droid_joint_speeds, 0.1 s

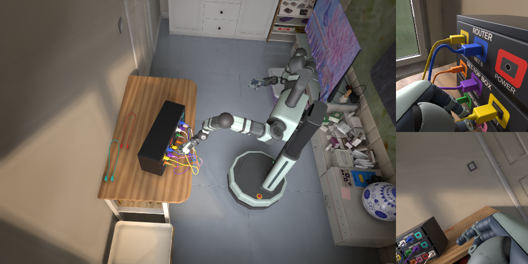R joints 145 72 -42 127 -66 -26 -33, 341 -243 211, 12 99 -10, 99 -11 11, 21, tips 13 16 104, 13 63 105, 5 37 62, -8 34 56. L joints 113 23 13 93 51 30 98, 578 438 109, 74 10 -66, 18 -98 6, 0, tips 12 -36 103, 15 -42 104, 5 -37 59, -9 -34 52. Torso joints 713. Base. Camera 113 1187 1658, 22 -50 -83, -88 -48 5

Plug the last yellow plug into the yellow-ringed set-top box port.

[0.00, 0.00, 0.00, 0.00, 0.00, 0.00, 0.00, 0.74, 0.000, 0.000, 0.000, 0.000, 0.000, 0.000, 0.000, 0.000, 0.000, 0.000, 0.000, 0.000, -0.02, 0.01, -0.01, -0.03, -0.03, 0.00, -0.02, 1.00, 0.008, -0.010, 0.000, 0.004, 0.018, -0.007, 0.000, 0.000, -0.011, 0.000, 0.000, 0.000, 0.000, 0.000, 0.000, 0.00]
